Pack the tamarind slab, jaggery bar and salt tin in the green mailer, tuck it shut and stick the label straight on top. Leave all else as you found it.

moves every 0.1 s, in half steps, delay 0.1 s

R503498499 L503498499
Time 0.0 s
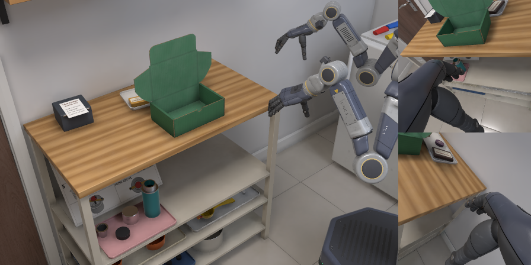C535 R594710695485599492407488535096t515488623i521606624m504606625r487607622l472604602e672721672 L574709583503597522596503473096t515512623i521394624m504394625r487393622l472396602e625717518

B501500503
B504500511
B509501522
B514501533
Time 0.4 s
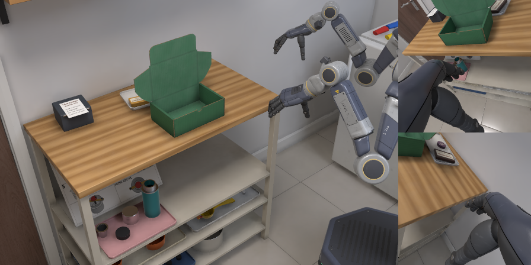C535 R591709693485598492406488532096t515488623i521606624m504606625r487607622l472604602e670721672 L574709580502597522597503475096t515512623i521394624m504394625r487393622l472396602e625717517

B518501542
B521502551
B524503559
B526503565
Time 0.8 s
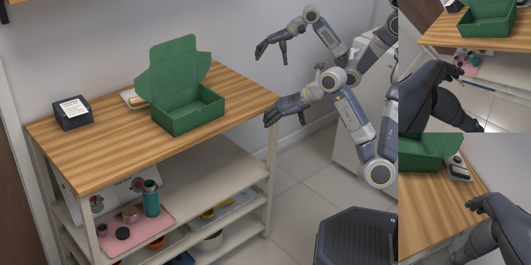C535 R568710680486599490402488519096t515488623i521606624m504606625r487607622l472604602e653721671 L568709566499597522599503489096t515512623i521394624m504394625r487393622l472396602e627717511

B528503570
B529503574
B531503576
B531504576
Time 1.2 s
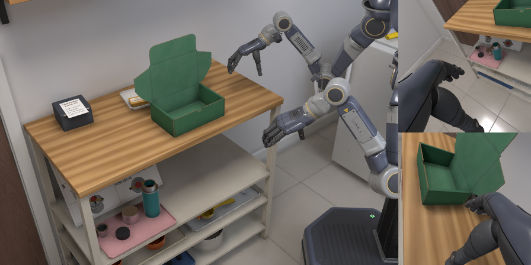C535 R539709653489599487401488497096t515488623i521606624m504606625r487607622l472604602e624721663 L564709542494597522599503511096t515512623i521394624m504394625r487393622l472396602e634717502

B530504575
L503500499 B529503573
R504498500 B528503569
B525503563
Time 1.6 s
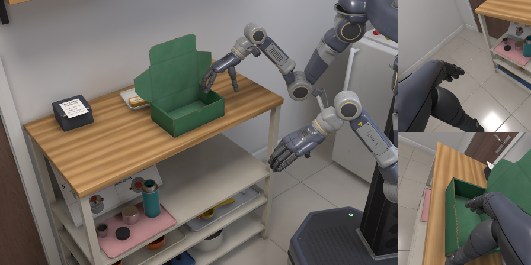C535 R515709619492599485404488474096t515488623i521606624m504606625r487607622l472604602e595721648 L565709516490597520594503534096t515512623i521394624m504394625r487393622l472396602e643717494

B522502555
B519501547
B516501539
B512501529
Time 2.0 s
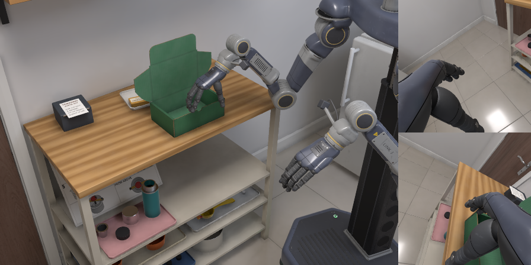C535 R504710592495599484410488459096t515488623i521606624m504606625r487607622l472604602e577721633 L569709499486597518587503549096t515512623i521394624m504394625r487393622l472396602e650717489

B507501518
B503500508
hold
hold
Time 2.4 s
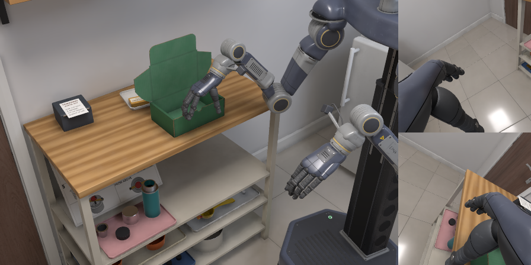C535 R501710584495599484412488454096t515488623i521606624m504606625r487607622l472604602e571721626 L571709494486597517585503553096t515512623i521394624m504394625r487393622l472396602e653717487

hold
hold
hold
hold
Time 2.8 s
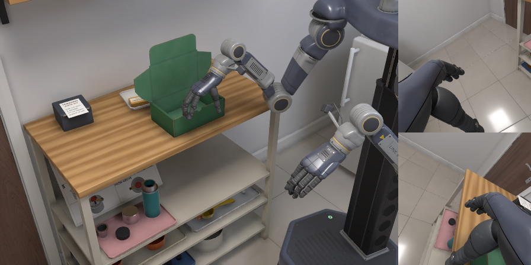C535 R501710584495599484412488454096t515488623i521606624m504606625r487607622l472604602e571721627 L571709494486597517585503553096t515512623i521394624m504394625r487393622l472396602e653717487

hold
R504500517504500502500t500503501i500497501m500497500r500497500l500498501
R504502536507500505500t500511501i500489501m500488500r500488500l500491504
R505502561510498508500t500512501i500489501m500488500r500488500
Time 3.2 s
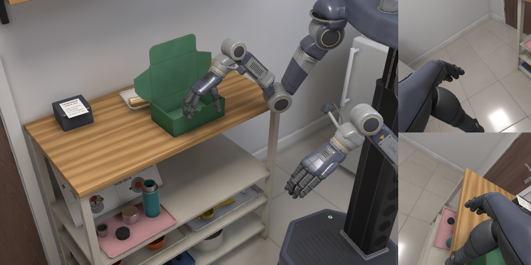C535 R501710586494599486412488454096t515489624i521604625m504605625r488605622l472603603e571721627 L571709494486597517585503553096t515512623i521394624m504394625r487393622l472396602e653717487

R506502583515498511500t500512500i500488500m500488500r500489500
R507504596519498512500t500511500i500489500m500488500r500488500l501493503
R509502603521498513500t500512500i500489500m500488500r500488500l501486503
R512502605523496512500t500513500i500489500m500488500r500488500l500481502
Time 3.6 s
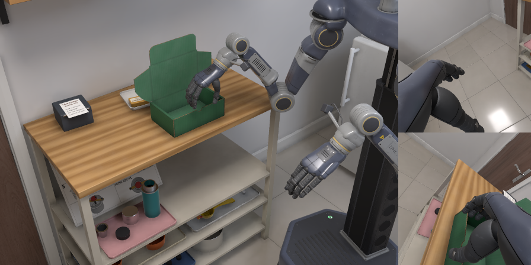C535 R502711606486599497414486451067t515505624i521587626m504588625r488588622l472593608e576723632 L571709494486597517585503553096t515512623i521394624m504394625r487393622l472396602e653717487

R515500604523496512500t500511500i500489500m500488500r500488500
R516502602524496510500t500510500i500489500m500489500r500489500l500495500
R517506600524494506500t500507500i500494500m500495500r500495500l500497500
R518516592523492501500t500502500i500496500m500497500r500497500
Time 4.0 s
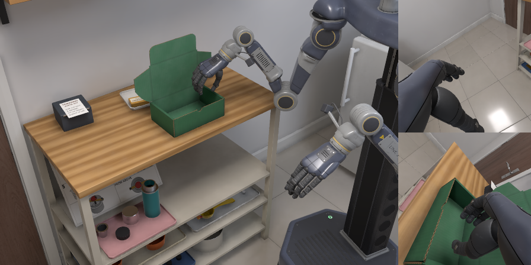C535 R505711629477596514417488446039t515519625i521574626m504573625r488574622l472577609e581725636 L571709494486597517585503553096t515512623i521394624m504394625r487393622l472396602e653717487

R517524579521492496500t500499500
R514524556516492494500t500503499i500496499m500497499
R508520532511494494500t500502500i500499500m500499500
R505512513i500501500
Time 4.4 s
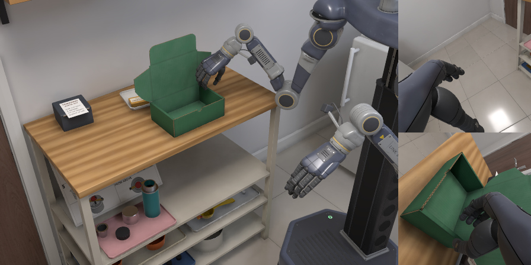C535 R508716645479594526420498440034t515521624i521570625m504571625r488572622l472574609e584726640 L571709494486597517585503553096t515512623i521394624m504394625r487393622l472396602e653717487

hold
R502498501i500501500
hold
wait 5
R502504501
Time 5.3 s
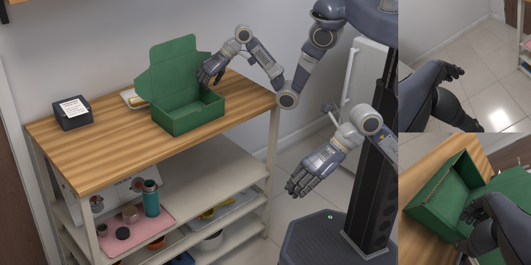C535 R508717646479594527420500440034t515522624i521571625m504571625r488572622l472574609e584726640 L571709494486597517585503553096t515512623i521394624m504394625r487393622l472396602e653717487

R502512501
R503524499
R503532499
R503534499
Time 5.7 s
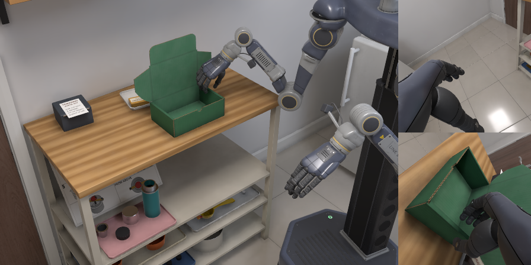C535 R508721646479594527420500440034t515522624i521571625m504571625r488572622l472574609e587727639 L571709494486597517585503553096t515512623i521394624m504394625r487393622l472396602e653717487

R502532501t500505500i500495500m500496500r500495500l500495500
R502524501m500495500l500494500
R502514501t500505500i500495500m500495500r500495500
R502506501t500505499i500498499m500499499
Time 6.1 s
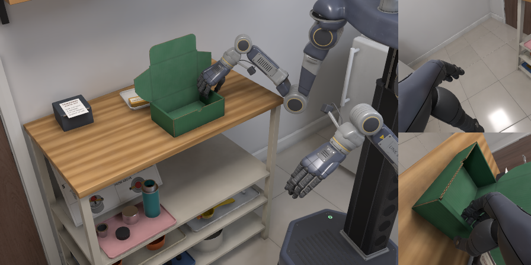C535 R508727646480594527420500440026t515526625i521567626m504567625r488568622l472569609e592729636 L571709494486597517585503553096t515512623i521394624m504394625r487393622l472396602e653717487

Rt500501500i500499500m500499500
Rt500503499i500498500m500499500
Rt500501500m500498500r500496500l501497500
Rt500504500i500495500m500495500r500495500l501495500
Ri500495500r500494500l500495500
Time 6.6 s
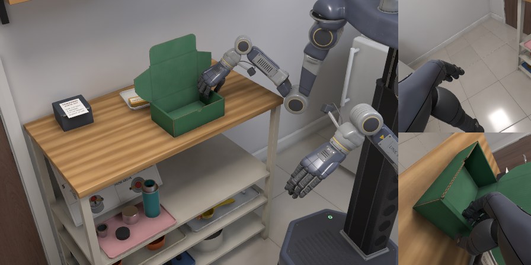C535 R508728646479594527420500440020t515530624i521564625m504565625r488565622l472568609e593729636 L571709494486597517585503553096t515512623i521394624m504394625r487393622l472396602e653717487

Rt500503500i500495500m500495500r500494500l500496500
Rt500503500i500495500m500495500r500494500l500496500
Rt500503500i500495500m500495500r500494500l500496500
Rt500503500i500495500m500495500r500494500l500496500
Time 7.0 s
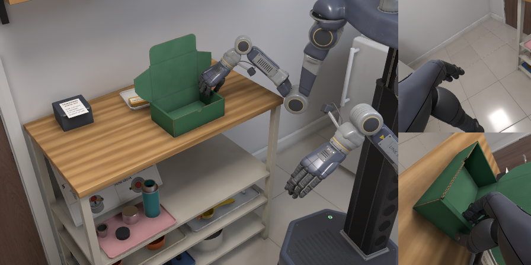C535 R508728646479594527420500440011t515533624i521559625m504559625r488558622l472562609e593729636 L571709494486597517585503553096t515512623i521394624m504394625r487393622l472396602e653717487

Rt500499500i500494500m500495500r500499499l500496500
Ri500500499m500495500l500496500
Rt500505499i500498499m500500499r500498499l500494500
Rt501511497i500497498m500500499r500499500l500495500
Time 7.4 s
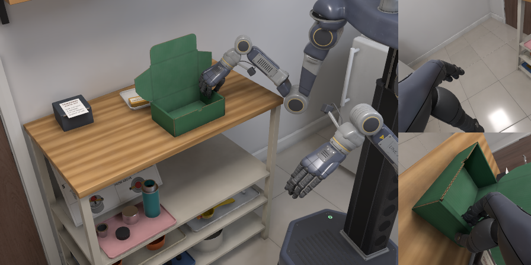C535 R508728646479594527420500440008t515531625i521554626m504554626r487555621l472557609e592729636 L571709494486597517585503553096t515512623i521394624m504394625r487393622l472396602e653717487

Rt501515496i500494498
Rm500498499r501498499
Rt501512497i499493498m500497499
hold
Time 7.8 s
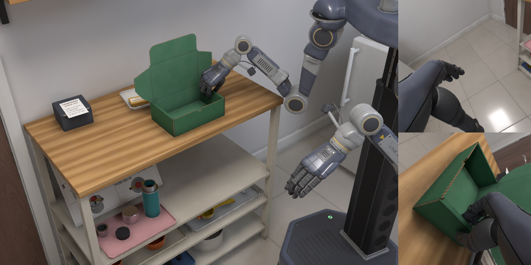C535 R508728646479594527420500440005t515534624i521555625m504555625r488555622l472552609e593729636 L571709494486597517585503553096t515512623i521394624m504394625r487393622l472396602e653717487

Rr500498499
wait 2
R496500498
R490500494500498500500
R484500487
R477500482
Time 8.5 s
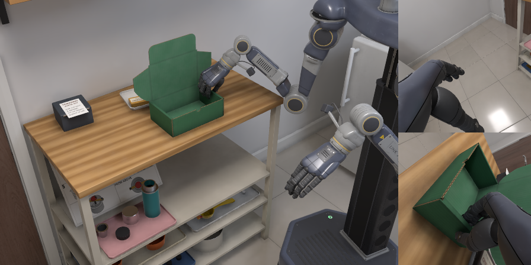C535 R507728645479594527421500439005t515534625i521554626m504555625r488554621l472552609e592729636 L571709494486597517585503553096t515512623i521394624m504394625r487393622l472396602e653717487

R468500473
R461500469500498500500
R459500468
R459500470499498502500
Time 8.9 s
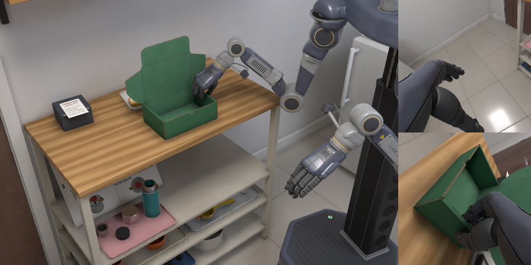C535 R500728639480594527421500438005t515534625i521554626m504555625r488554621l472552609e587727637 L571709494486597517585503553096t515512623i521394624m504394625r487393622l472396602e653717487

R457500467
R457500467500498500500
R459500468
R459500468499498502500
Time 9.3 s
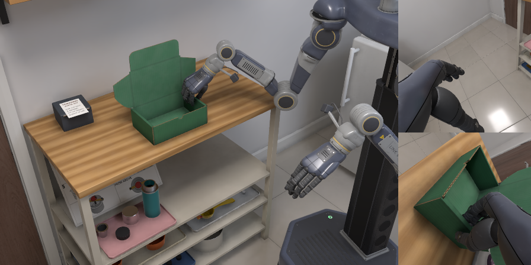C535 R490728632479594527422500437005t515534625i521554626m504555625r488554621l472552609e580725637 L571709494486597517585503553096t515512623i521394624m504394625r487393622l472396602e653717487

R457500467499496502500
R457500469
R457500467
R457498467499498502500
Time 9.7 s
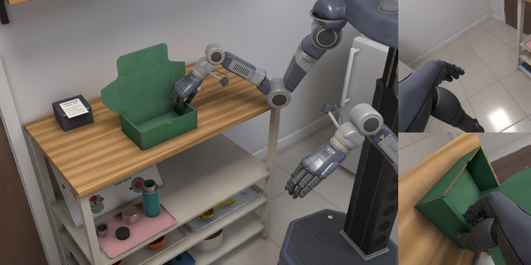C535 R481728625479594526423500436005t515534625i521554626m504554625r488554621l472552609e572721636 L571709494486597517585503553096t515512623i521394624m504394625r487393622l472396602e653717487

R459500468
R459500468499498502500
R459500468
R457500467502498501500e467474497
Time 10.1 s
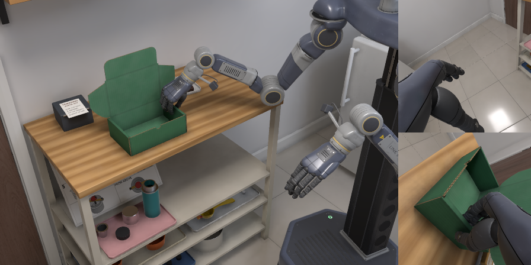C535 R471728617478594526424500435005t516534625i521555626m504554625r488554621l472552609e565717634 L571709494486597517585503553096t515512623i521394624m504394625r487393622l472396602e653717487

R459498470t500512496i500493497m500499499r500501500
R462500471499498502500
R467500475
R474498480499498502500
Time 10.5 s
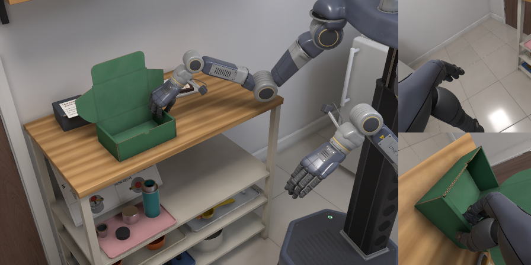C535 R461728610478594526425500434005t515534624i521554625m504555625r488554621l472552609e558711633 L571709494486597517585503553096t515512623i521394624m504394625r487393622l472396602e653717488

R480498485500498500500
R489498491t500509498i499494498
R495498496t500503499i500498499m500499500
Rt500499500i500501500m500501500r500501500l500501500
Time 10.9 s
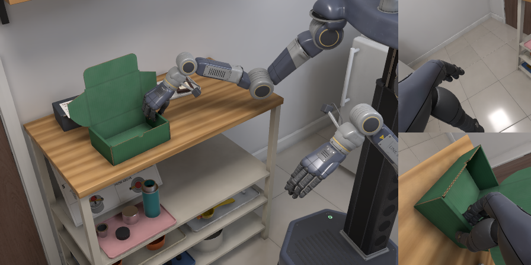C535 R457728607478594526425501433005t515534624i521555625m504555625r488555621l472552609e554708631 L571709494486597517585503553096t515512623i521394624m504394625r487393622l472396602e653717488

Rt500498500i500502500m500502500r500502500l500503500
Rt500497500i500503500m500504500r500504500l500504500
Rt500496500i500504500m500505500r500505500l500505500
Rt500491500i500511500m500511500r500509500l500515500
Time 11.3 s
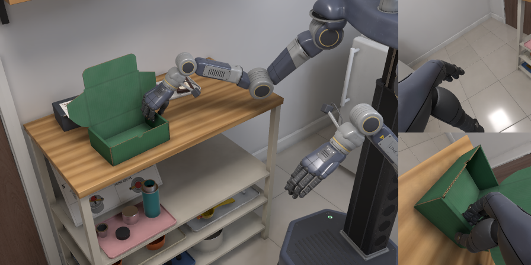C535 R456728606477594526425500433010t515532625i521557626m504557625r488557621l472554609e554708631 L571709494486597517585503553096t515512623i521394624m504394625r487393622l472396602e653717488

Rt500494500i500510500r500509500
Rr500508500
Rl500505500
hold
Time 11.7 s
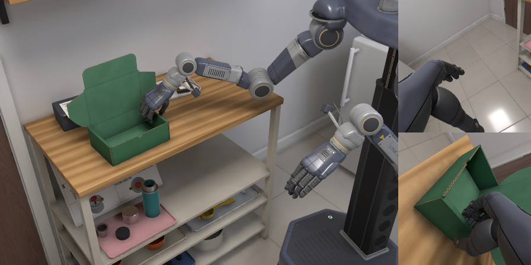C535 R456728606477594526425500433027t515525625i521567625m504568625r488567621l472568609e554708631 L571709494486597517585503553096t515512623i521394624m504394625r487393622l472396602e653717488

hold
hold
Rt500501500
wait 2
R502490501
R504478502t500496500i500504500m500504500r500503500l500503500
R509458504499502502500t500488500i500512500m500512500r500512500l501510500
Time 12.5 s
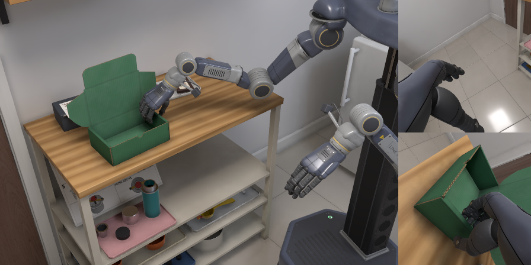C535 R456727606477594526425500433028t515525625i521568626m504568625r488569621l472571609e554708631 L571709494486597517585503553096t515512623i521394624m504394625r487393622l472396602e653717488

R518442510499504502500t500480500i500520500m500515501r500517501l500519500
R538436523498506504500t500475500i500524500m500520501r500524501l499523497
R557440535498510504500m500518500r500518500l500516496
R571458549499514502500m500513499
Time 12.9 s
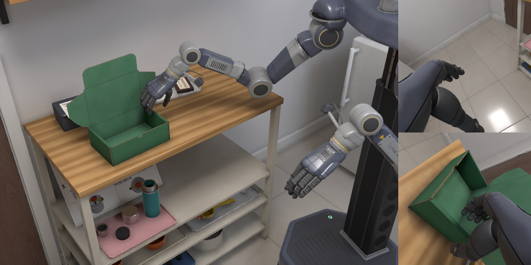C535 R461716609476594525424498435064t515507625i521588626m504584626r488587622l472591609e554707632 L571709494486597517585503553096t515512623i521394624m504394625r487393622l472396602e653717488

R576476562500514500500
R570492577500514500500
R559502587498514499500
R542508596499512497500
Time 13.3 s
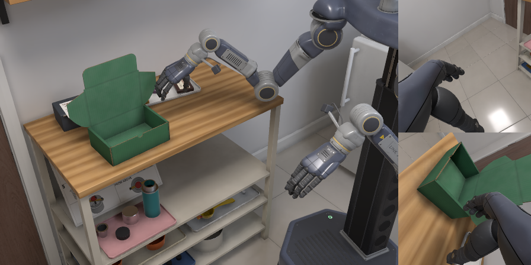C535 R476710622477593527418496444085t515496625i522596626m504597625r488597622l472598606e562714636 L571709494486597517585503553096t515512623i521394624m504394625r487393622l472396602e653717488

R527510600500512496500
R515510604500512496500
R505512606499512497500
R499514606500510500500
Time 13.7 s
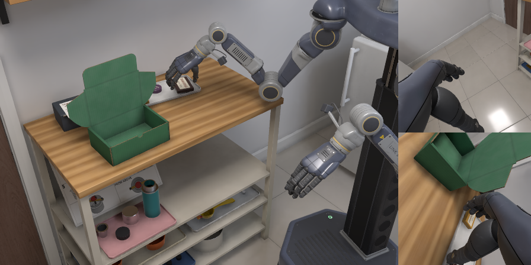C535 R482712644482594528413497452085t515496625i521597626m504597625r488597622l472598606e567717642 L571709494486597517585503553096t515512623i521394624m504394625r487393622l472396602e653717488

R493516605500510500500
R489522604499512497500
R487528599499512497500
R488540586498512499500
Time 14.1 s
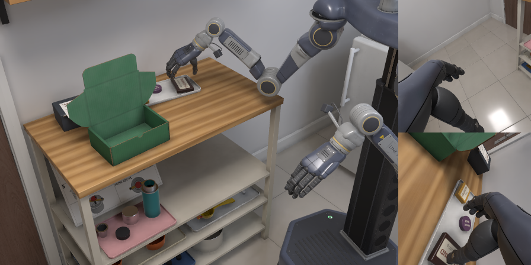C535 R481716668485595529409498459085t515496625i521597626m504597625r488597622l472598606e567715648 L571709494486597517585503553096t515512623i521394624m504394625r487393622l472396602e653717488

R490546572499512502500
R493540549500510500500
R497528527500506500500
R500512511
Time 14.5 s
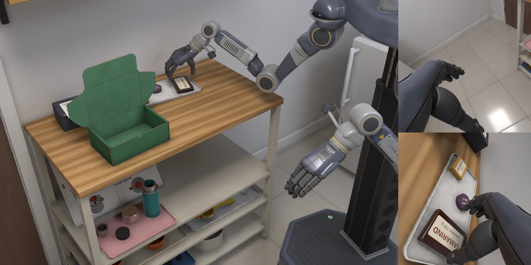C535 R478726684489595528406499467085t515496625i521597626m504597625r488597622l472598606e567714652 L571709494486597517585503553096t515512623i521394624m504394625r487393622l472396602e653717488

R502504501
R503498499
hold
hold
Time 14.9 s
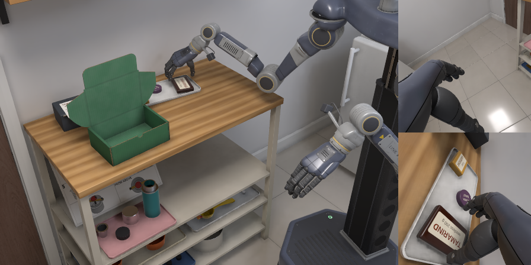C535 R478727685488595529405498468085t515496625i521597626m504597625r488597622l472598606e568714652 L571709494486597517585503553096t515512623i521394624m504394625r487393622l472396602e653717488

hold
R503506499496502498500
R503514497494502498500
R503522497492500499500
R505530498492500499500
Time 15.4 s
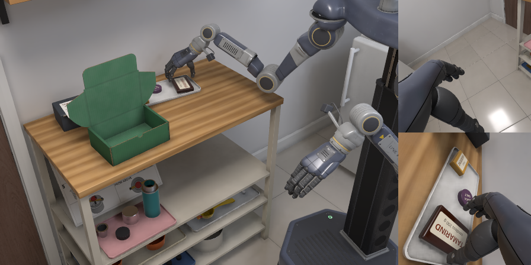C535 R478729685490596527405498469085t515496625i521597626m504597625r488597622l472598606e568714652 L571709494486597517585503553096t515512623i521394624m504394625r487393622l472396602e653717488

R504530500494500498500
R503526499t500503500i500497500m500497500r500497500l500498501
R503520499i499499500m500499500
R503512499t500508501i499496500m500497500l500498501
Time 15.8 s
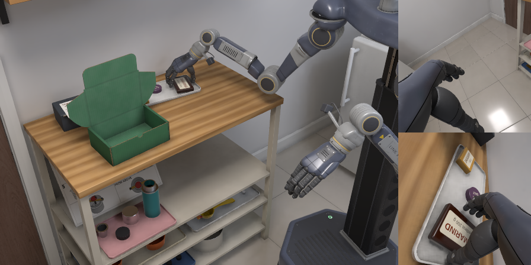C535 R478736685491597522405498469084t515497625i521596626m504597625r488597622l472598606e569715651 L571709494486597517585503553096t515512623i521394624m504394625r487393622l472396602e653717488

Rt499500500i499500500m500499500
R502500501t500506500i500497500m500497500r500495500l500495502
Rt500509500i500495500m500497500
Rt500514501i500492501m500496500r500496500
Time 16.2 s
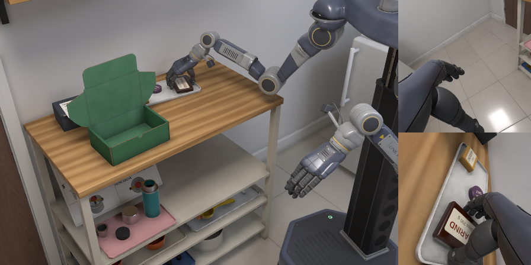C535 R479738685491597523405498469078t515501625i520594626m504594625r488594622l472595607e570716651 L571709494486597517585503553096t515512623i521394624m504394625r487393622l472396602e653717488

Rt500513501i500493501m500496500r500498500
Rt500515500i500491501m500494500r500497500l500497501
Rt501514499i500490500
hold
Ri500491500r500497500
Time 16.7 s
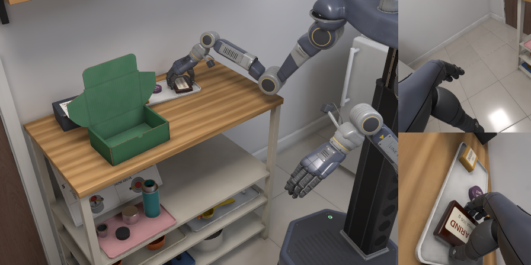C535 R478738685491597523405498469070t515505625i521590626m504591625r487590621l472589609e570716651 L571709494486597517585503553096t515512623i521394624m504394625r487393622l472396602e653717488

R503498499
Rt500515500m500496500
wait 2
R503490499
R502478496
R502458490498502504500
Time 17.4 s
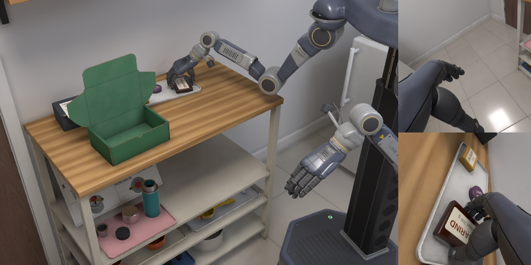C535 R479737684491597522405498469070t516505625i521590626m504591625r487589621l472589609e570716651 L571709494486597517585503553096t515512623i521394624m504394625r487393622l472396602e653717488

R507442477495502507500
R512432455494502508500
R515434437494502508500
R513444421495500507500
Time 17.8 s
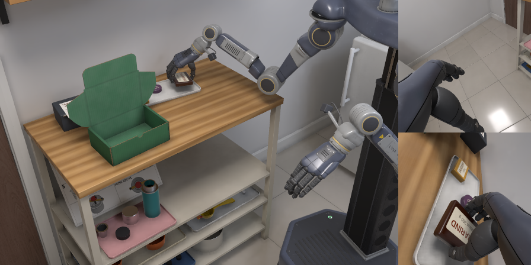C535 R479726679487597520405493470070t516505625i521590626m504591626r487588621l472589609e569716650 L571709494486597517585503553096t515512623i521394624m504394625r487393622l472396602e653717488

R511454411498500506500
R510466404498500504500
R509472402499498502500e502508479
R504476402500496500500t499515499m501496499r500498500
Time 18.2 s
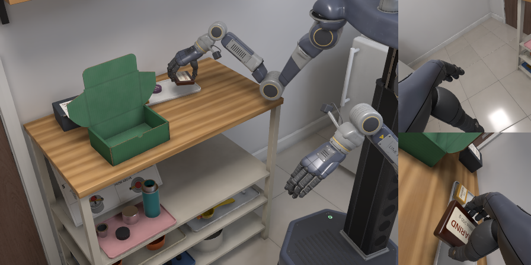C535 R482716660483597518405489471070t516505625i521590626m504591626r487588621l472589609e570718644 L571709494486597517585503553096t515512623i521394624m504394625r487393622l472396602e653717487

R502480403501496498500
R494482400503496497500
R488484400503494497500
R478484402504494495500
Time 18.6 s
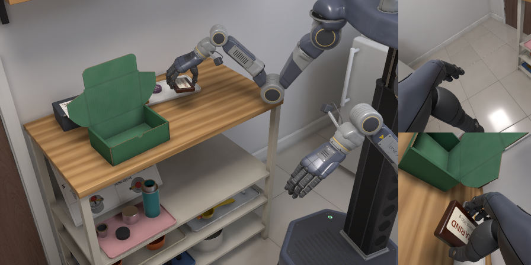C535 R481712637483597519406490468070t515505625i521590626m504591625r487588621l472589609e568718639 L571709494486597517585503553096t515512623i521394624m504394625r487393622l472396602e653717487

R470484407504494495500
R458484413504492495500
R448484417504492495500
R436486425504494495500
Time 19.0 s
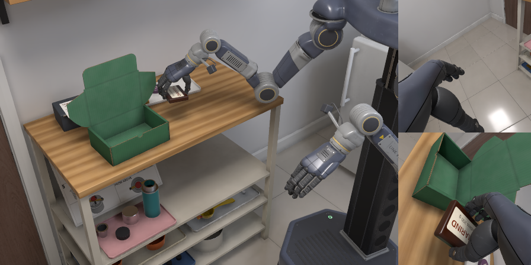C535 R474709616486597521407495463070t515505625i521590626m504591625r487588621l472589609e559712632 L571709494486597517585503553096t515512623i521394624m504394625r487393622l472396602e653717487

R427490435502496494500
R422496443502496496500
R419504451
R422518463
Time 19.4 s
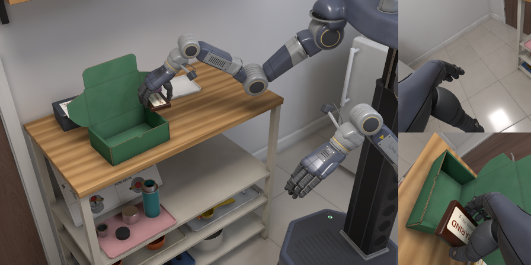C535 R458708601490597523409501459070t515505625i521591626m504591625r487587621l472589609e547699625 L571709494486597517585503553096t515512623i521394624m504394625r487393622l472396602e653717487

R431528473497500503500
R452528484494500504500
R473522493
R489512500498502504500
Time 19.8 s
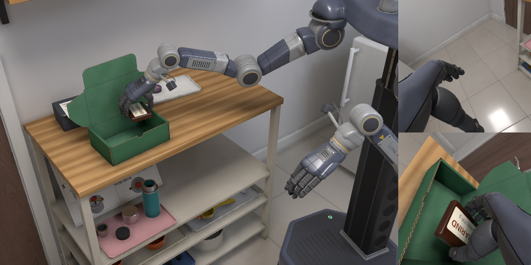C535 R443713594490597522409500459070t515506625i521591626m504591625r487587621l472589609e541687619 L571709494486597517585503553096t515512623i521394624m504394625r487393622l472396602e653717487

hold
hold
hold
Rt501515500m499495500r501498500
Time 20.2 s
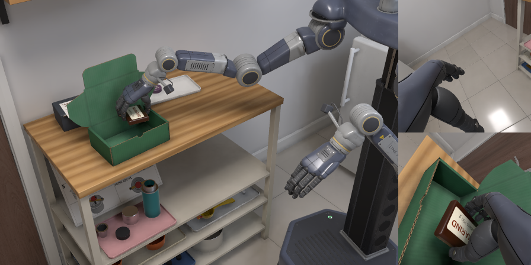C535 R441715594489597521408498460070t515506625i521591626m504591625r487587621l472589609e541687619 L571709494486597517585503553096t515512623i521394624m504394625r487393622l472396602e653717487

hold
hold
R503496503
hold
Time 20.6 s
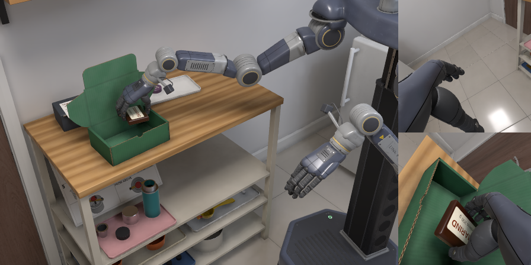C535 R441715594489597521408498460070t516506625i521591626m504591625r488586621l472589609e541687619 L571709494486597517585503553096t515512623i521394624m504394625r487393622l472396602e653717487

hold
hold
R504506502
R506520502
R507538503
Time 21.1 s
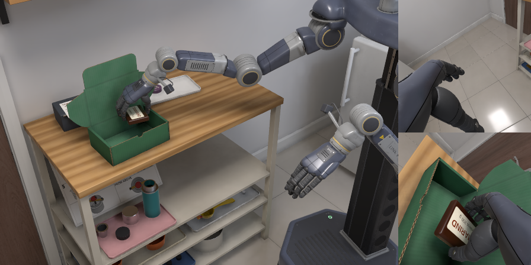C535 R441716594489597521408498460070t516506625i521591626m504591625r488586621l472589609e541688619 L571709494486597517585503553096t515512623i521394624m504394625r487393622l472396602e653717487

R507554503
R506562502
R504564500
R504552500
